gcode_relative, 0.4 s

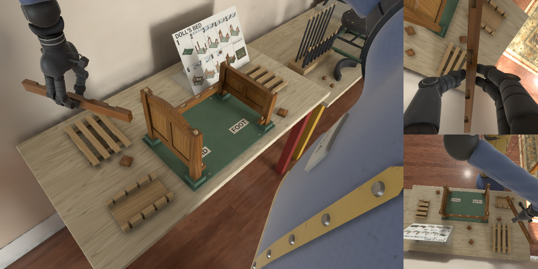R 801 -243 1116, 1 4 -100, -7 100 4, 14, tips 0 -19 176, 15 17 178, -15 17 178. Base. Camera 206 165 1694, 25 -59 -77, -91 -42 2

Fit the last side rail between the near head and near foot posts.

G91 G1 X-74.2 Y-62.5 Z-0.9 A0.0 B0.1 C10.5 S0.0
